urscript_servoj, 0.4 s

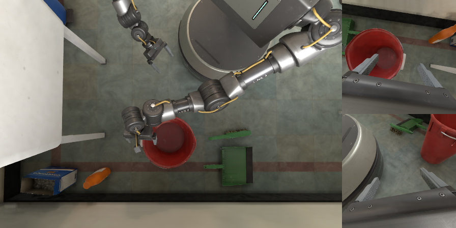R joints 72 44 -124 110 -8 3 -145, 388 -120 261, -2 75 -66, 97 18 18, 110. L joints 62 -10 -37 42 6 -95 -117, 744 98 406, 31 35 -88, 65 -75 -7, 107. Torso joints 223. Camera 584 126 1257, -2 -3 -100, -71 71 0
servoj([1.2547, 0.7693, -2.1695, 1.9265, -0.1406, 0.0478, -2.5251]) # right
rq_move(0) # right
servoj([1.0883, -0.1809, -0.6458, 0.7394, 0.0977, -1.6560, -2.0362]) # left
rq_move(7) # left
set_torso([0.223])

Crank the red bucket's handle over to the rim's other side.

servoj([1.2648, 0.7732, -2.1707, 1.9377, -0.1446, 0.0447, -2.5189]) # right
servoj([1.0923, -0.1802, -0.6436, 0.7440, 0.0949, -1.6637, -2.0362]) # left
set_torso([0.179])
